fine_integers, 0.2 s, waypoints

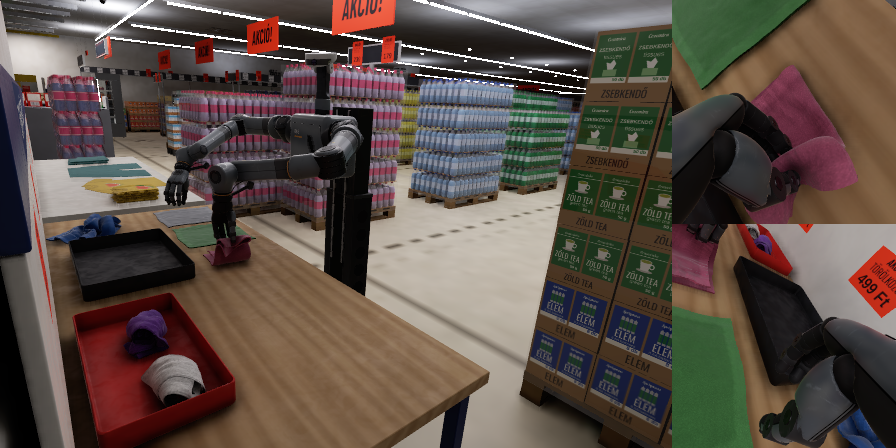R 576 -242 131, 11 13 -99, 62 77 17, 45, tips 17 16 124, 26 78 125, 6 78 124, -15 78 121. L 533 184 87, 0 53 -85, 1 85 53, 9, tips 18 -36 122, 25 -60 124, 6 -62 124, -14 -58 121. Base. Camera 1008 1384 537, -58 -76 -29, -80 60 4
57638,-24247,13070,10251,28969,2494,4505,1686,1610,12367,2634,7765,12493,560,7765,12445,-1537,7816,12133,53255,18379,8744,-216,-30184,-8706,872,1783,-3586,12209,2473,-6037,12374,560,-6178,12372,-1354,-5792,12130,0,0,0

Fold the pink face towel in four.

57640,-24255,13061,10252,28971,2502,4493,1675,1616,12370,2641,7744,12492,560,7783,12445,-1547,7820,12129,53294,17082,8459,-275,-29861,-9775,0,1836,-4646,11903,2383,-5440,12190,560,-5834,12312,-1362,-5734,12130,-1,0,0
